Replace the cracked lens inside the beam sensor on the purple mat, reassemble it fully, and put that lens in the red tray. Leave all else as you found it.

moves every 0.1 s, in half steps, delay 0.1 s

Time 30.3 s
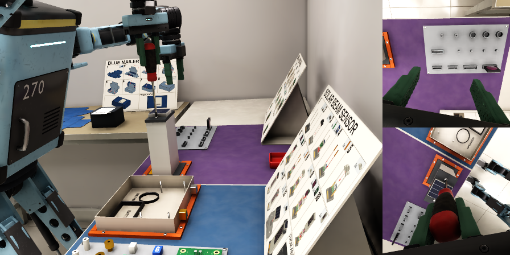C516 R473528499499600500418500443029e434463434 L484553573500600500544500590076e445507639

R500508498502406498500
R502508500502408498500
R502508500500408498500
R502506500500406498500
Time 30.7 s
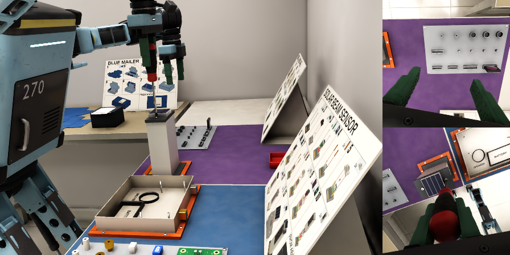C516 R473528499499600500466500406029e437468432 L484553573500600500544500590076e445507639

R502506500502406498500
R502506500502428500500e508516498
R502506500502466500500
R502506500502490498500
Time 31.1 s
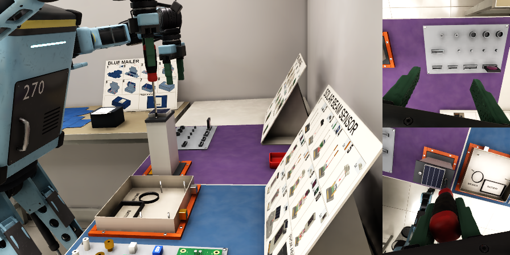C516 R473528499499600500531500405029e439473431 L484553573500600500544500590076e445507639

hold
R502506502
R502506502500476498500
R502506502500436498500
